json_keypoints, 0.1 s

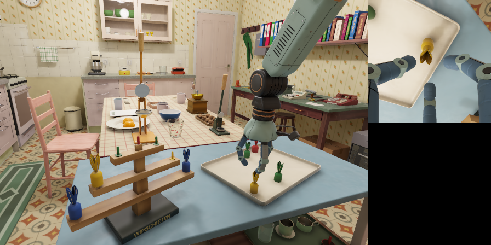R 459 3 867, 4 0 -100, -25 97 -1, 43, tips 0 -29 146, 25 15 146, -25 15 146. Base. Camera -51 395 1177, 92 -28 -29, -29 -96 2
{"arm": {"points": [454.2, 3.4, 986.4, 467.2, -26.8, 866.9, 451.5, 33.8, 866.2], "thumb": [0.0, -29.2, 146.1], "index": [25.2, 14.6, 146.2], "middle": [-25.4, 14.9, 146.5]}, "base": [0.0, 0.0, 0.000]}

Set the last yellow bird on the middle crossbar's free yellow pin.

{"arm": {"points": [456.4, -3.1, 975.5, 469.3, -34.0, 856.0, 452.6, 27.1, 855.1], "thumb": [0.0, -29.8, 145.9], "index": [25.4, 14.6, 146.1], "middle": [-25.6, 15.3, 146.4]}, "base": [0.0, 0.1, 0.000]}
